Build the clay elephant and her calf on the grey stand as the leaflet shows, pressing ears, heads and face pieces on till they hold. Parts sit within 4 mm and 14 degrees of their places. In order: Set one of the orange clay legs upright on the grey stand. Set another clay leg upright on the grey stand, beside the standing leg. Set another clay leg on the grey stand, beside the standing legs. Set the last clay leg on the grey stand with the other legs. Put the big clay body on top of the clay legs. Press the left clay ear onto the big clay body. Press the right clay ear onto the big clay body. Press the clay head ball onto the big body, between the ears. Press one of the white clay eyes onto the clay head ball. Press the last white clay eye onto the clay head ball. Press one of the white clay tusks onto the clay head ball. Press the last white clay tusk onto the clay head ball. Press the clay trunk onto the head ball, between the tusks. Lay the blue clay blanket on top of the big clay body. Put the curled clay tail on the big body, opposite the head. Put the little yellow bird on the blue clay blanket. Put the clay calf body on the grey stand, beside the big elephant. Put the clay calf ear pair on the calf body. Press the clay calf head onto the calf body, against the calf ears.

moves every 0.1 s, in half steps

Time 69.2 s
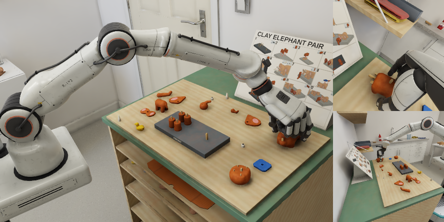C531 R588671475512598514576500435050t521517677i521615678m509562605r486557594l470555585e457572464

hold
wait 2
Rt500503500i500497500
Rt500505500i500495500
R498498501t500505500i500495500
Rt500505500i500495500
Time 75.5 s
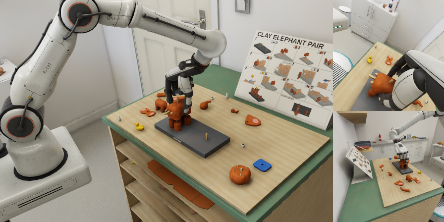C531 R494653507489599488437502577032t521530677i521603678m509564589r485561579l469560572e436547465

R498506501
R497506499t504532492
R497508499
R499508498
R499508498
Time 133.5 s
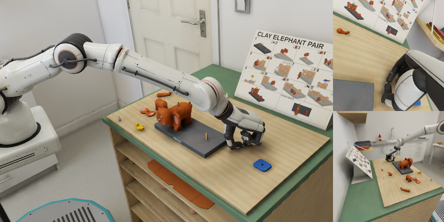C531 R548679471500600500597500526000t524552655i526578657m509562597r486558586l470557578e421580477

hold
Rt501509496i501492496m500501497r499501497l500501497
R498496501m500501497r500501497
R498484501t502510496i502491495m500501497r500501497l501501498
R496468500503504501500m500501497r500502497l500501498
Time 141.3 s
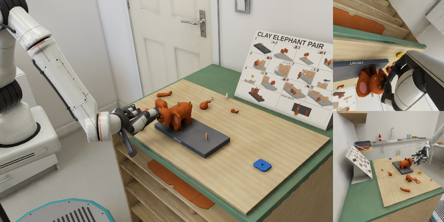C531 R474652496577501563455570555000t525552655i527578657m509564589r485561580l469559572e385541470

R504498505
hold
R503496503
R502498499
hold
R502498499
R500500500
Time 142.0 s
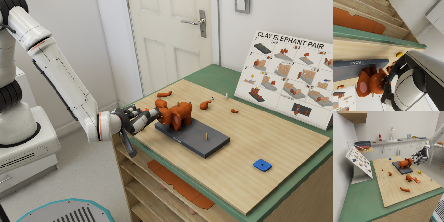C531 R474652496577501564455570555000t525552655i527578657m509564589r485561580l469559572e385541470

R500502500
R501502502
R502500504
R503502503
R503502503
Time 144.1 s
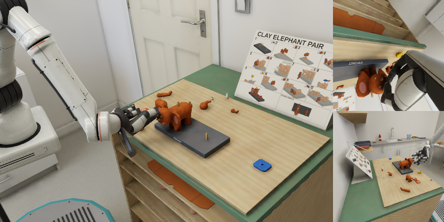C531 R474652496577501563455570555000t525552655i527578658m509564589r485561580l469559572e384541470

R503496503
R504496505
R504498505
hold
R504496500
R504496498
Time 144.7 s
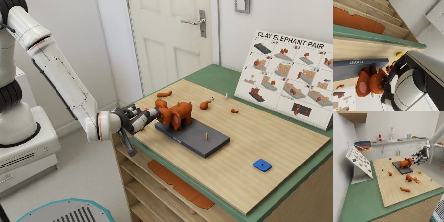C531 R474651496577501563455570555000t525552655i527578657m509564589r485561580l469559572e384541470

hold
R499500498
R499498498
R503498501
R503498503
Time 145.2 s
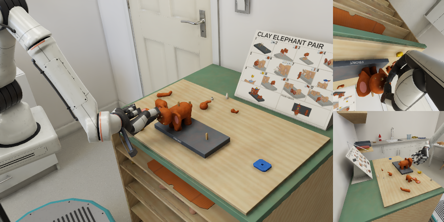C531 R474652496577501564455570555000t525552655i527578657m509564589r485561580l469559572e385541470

R504498505
hold
hold
R503500501
R504502500
hold
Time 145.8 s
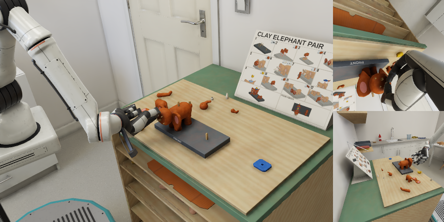C531 R474652496577501564455570555000t525552654i527578657m509564589r485561580l469559572e385541470

R502502499
R500500500
R502498504
hold
R504498505
hold
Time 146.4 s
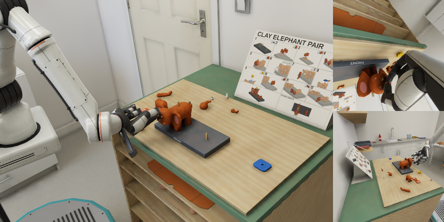C531 R474652496577501563455570555000t525552654i527578657m509564589r485561580l469559572e385541470

R504500505
R503504501
R501504502
hold
R499504503t504510496i501491495
R499502503
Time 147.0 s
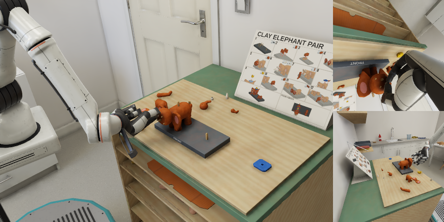C531 R474652496577500563455570555000t524552655i526578657m509564589r485561580l469559572e385541470

R500500504
R502500506
R502500506
hold
R500502504
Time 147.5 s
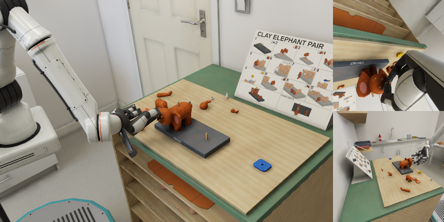C531 R474652496577500563455570555000t526552655i526578657m509564589r485561580l469559572e385541470

R498504505
R498506505
R496506506
R497500503
R500498504
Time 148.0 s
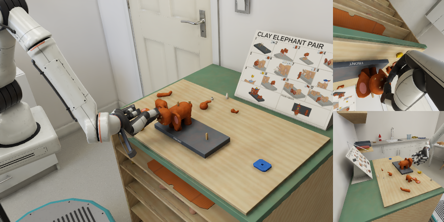C531 R474652496577500563455570555000t526551655i526578657m509564589r485561580l469559572e385541470

R502500506
hold
R502500506
hold
R498502505
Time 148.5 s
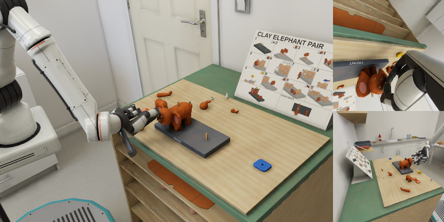C531 R474652496577500563455570555000t526551655i526578657m509564589r485561580l469559572e385541470

hold
R496502506
R495500504
R499498503
R503498501t500510495
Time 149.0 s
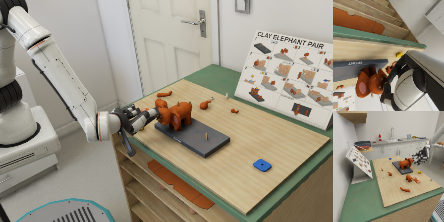C531 R474652497577500563455570555000t527551655i526578657m509564589r485561580l469559572e384541470

R503500503
hold
R504498505
R502498506
R501496502
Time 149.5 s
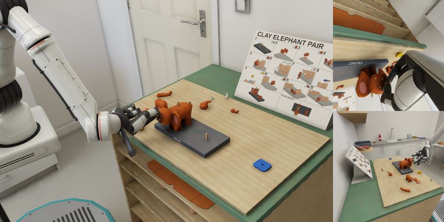C531 R474652497577501563455570555000t526552654i526578657m509564589r485561580l469559572e384541470

hold
R503498501
R503498503
R504498505
R504498505
hold
R503496501
hold
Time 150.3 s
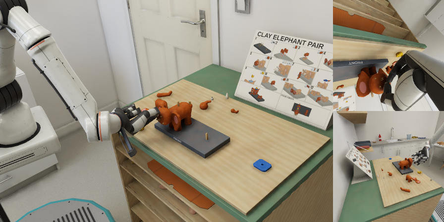C531 R474652496577501563455570555000t526552654i526578657m509564589r485561580l469559572e384541470

R503496503
R504498505
hold
R505498507
hold
R504498505
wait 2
R505498507
hold
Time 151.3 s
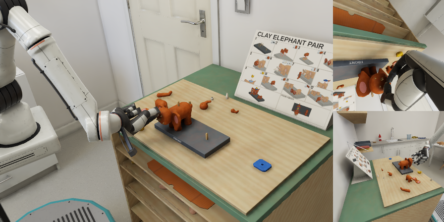C531 R474652496577501563455570555000t526551654i526578657m509564589r485561580l469559572e384541470

R507498508
hold
R507498508500502500500
R505498507
hold
hold
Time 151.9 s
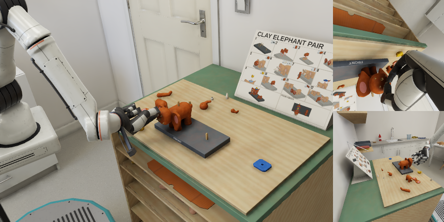C531 R474652497578501563455570555000t525551654i526578657m509564589r485561580l469559572e384540471

R504498505
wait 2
R504498505
R502500504
R502498504
R502496504
R501494502
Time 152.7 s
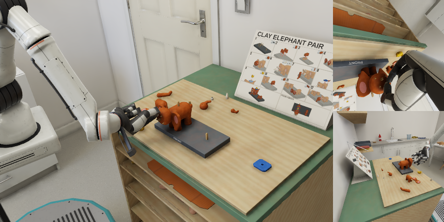C531 R474652497578501563455570555000t526551654i526578657m509564589r485561580l469559572e384540471

hold
R500494500
R501496497
hold
R503498501
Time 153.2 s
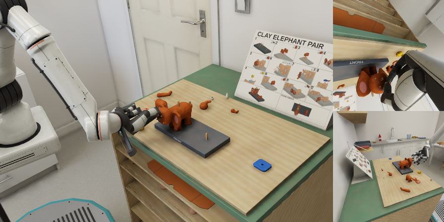C531 R474651496578501563455570555000t526552655i526578657m509564589r485561580l469559572e384540471

R504498505
hold
R502500506
R502500504
R499504503
Rt500510496
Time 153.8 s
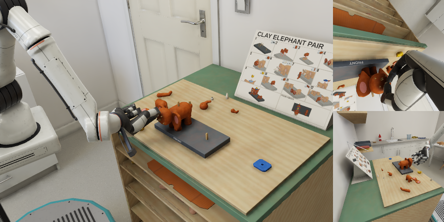C531 R474652496578501563455570555000t525552654i526578657m509564589r485561580l469559572e384541470

R500500504
R498500505
hold
R497498503
R495498504
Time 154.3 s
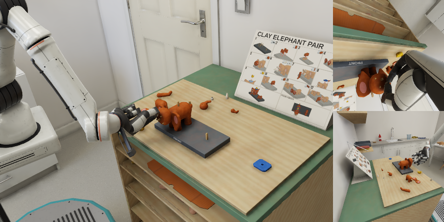C531 R474652497578501563455570555000t524552655i526578657m509564589r485561580l469559572e384541470

R498498505
R502498504
R502498506
hold
hold
R499496503
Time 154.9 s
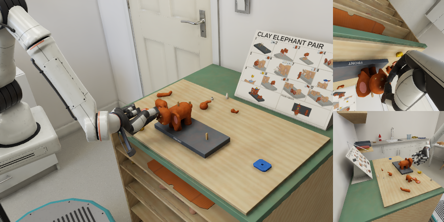C531 R474652497578501563455570555000t524552655i526578657m509564589r485561580l469559572e384540471

R497494503
hold
R498494501
R498496501
R501500502
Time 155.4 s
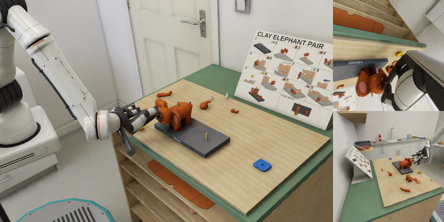C531 R474651497578501563455570555000t525552655i526578657m509564589r485561580l469559572e384540471

R502500504
R504500505
hold
R504496505
R503494501
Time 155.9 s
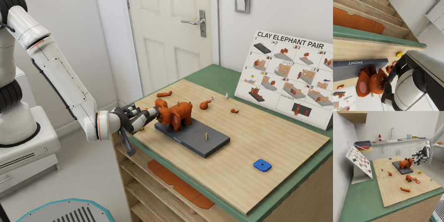C531 R474651497578501563455570555000t525552655i526578657m509564589r485561580l469559572e384540471

R504494500
R504496498
R501498497
R500500500
R502500504
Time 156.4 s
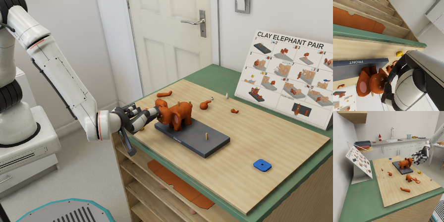C531 R474651496578501563455570555000t525552655i526578657m509564589r485561580l469559572e384540471

hold
R502498506
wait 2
R504498505
R513498512
R520498518
